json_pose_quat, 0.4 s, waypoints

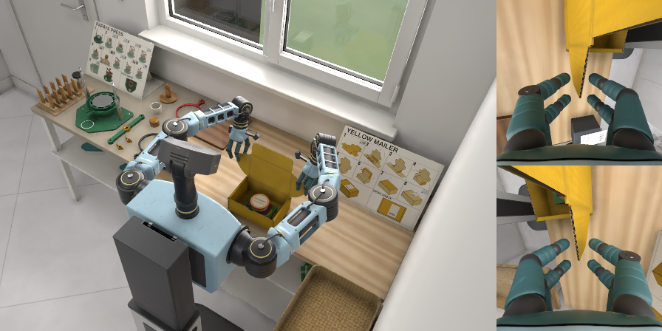R 569 -162 178, -23 11 -97, 96 -11 -24, 26, tips 19 -21 131, 19 21 131, -19 21 131, -19 -21 131. L 578 158 176, -25 -9 -97, -97 0 25, 25, tips 18 21 131, 19 -20 131, -19 -21 131, -19 20 131. Base. Camera -536 -534 1492, 60 34 -72, 52 -85 3
{"right": {"position": [0.569, -0.162, 0.178], "rotation": [0.119, -0.742, -0.658, 0.050], "gripper": 0.026, "thumb": [0.019, -0.021, 0.131], "index": [0.019, 0.021, 0.131], "middle": [-0.019, 0.021, 0.131], "ring": [-0.019, -0.021, 0.131]}, "left": {"position": [0.578, 0.158, 0.176], "rotation": [0.119, 0.705, -0.697, -0.058], "gripper": 0.025, "thumb": [0.018, 0.021, 0.131], "index": [0.019, -0.020, 0.131], "middle": [-0.019, -0.021, 0.131], "ring": [-0.019, 0.020, 0.131]}, "base": [0.000, 0.000, 0.000]}

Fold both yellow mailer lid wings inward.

{"right": {"position": [0.569, -0.162, 0.177], "rotation": [0.118, -0.745, -0.655, 0.046], "gripper": 0.014, "thumb": [0.019, -0.014, 0.131], "index": [0.019, 0.014, 0.131], "middle": [-0.019, 0.013, 0.131], "ring": [-0.019, -0.015, 0.131]}, "left": {"rotation": [0.119, 0.708, -0.693, -0.057], "gripper": 0.012, "thumb": [0.018, 0.012, 0.131], "index": [0.019, -0.014, 0.131], "middle": [-0.019, -0.016, 0.131], "ring": [-0.019, 0.015, 0.131]}, "base": [0.000, 0.000, 0.001]}
